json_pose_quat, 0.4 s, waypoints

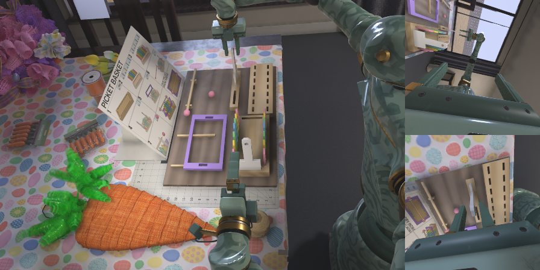R 553 -471 165, -1 -1 -100, -100 0 1, 30. L 484 159 304, 0 -100 0, 1 0 100, 110. Base. Camera 390 654 1011, 20 -64 -74, -98 -11 -16
{"right": {"position": [0.553, -0.471, 0.165], "rotation": [0.005, 0.708, -0.706, 0.000], "gripper": 0.030}, "left": {"position": [0.484, 0.159, 0.304], "rotation": [0.706, 0.708, 0.003, -0.006], "gripper": 0.110}, "base": [0.000, 0.000, 0.000]}

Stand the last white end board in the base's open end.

{"right": {"position": [0.551, -0.470, 0.126], "rotation": [0.004, 0.708, -0.706, 0.000]}, "left": {"position": [0.484, 0.160, 0.304]}}
